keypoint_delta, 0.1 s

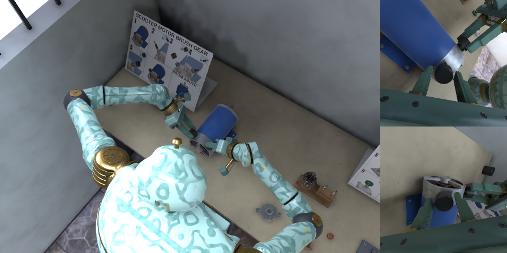R 23 1241 526, -57 70 44, -75 -66 8, 43. L -65 1240 594, 57 70 -43, -17 -41 -90, 43. Base. Camera 2143, -5 89 44, 100 6 0

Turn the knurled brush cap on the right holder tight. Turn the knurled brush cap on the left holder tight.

R500499501505490522496511474 L500500499524485510476513491 B500500500
